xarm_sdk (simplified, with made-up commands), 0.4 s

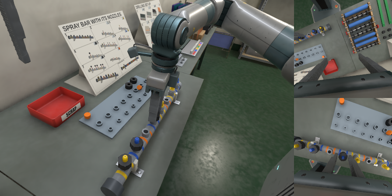R 445 -108 98, 0 0 -100, 33 -94 0, 45. L 594 221 319, 0 0 -100, 0 100 0, 128. Base. Camera 243 244 470, 45 -65 -61, -77 -63 10
right.set_servo_cartesian([445.5, -107.9, 98.2, -179.9, 0.1, 19.3])
right.set_gripper_position(300)
left.set_servo_cartesian([593.7, 221.5, 319.1, 180.0, -0.1, -180.0])
left.set_gripper_position(850)
base.move(0.0, 0.0, 0.0)

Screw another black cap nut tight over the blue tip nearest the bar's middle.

right.set_servo_cartesian([445.8, -107.5, 98.3, -179.8, -0.2, 80.1])
left.set_servo_cartesian([593.6, 221.6, 319.3, 180.0, -0.2, -180.0])
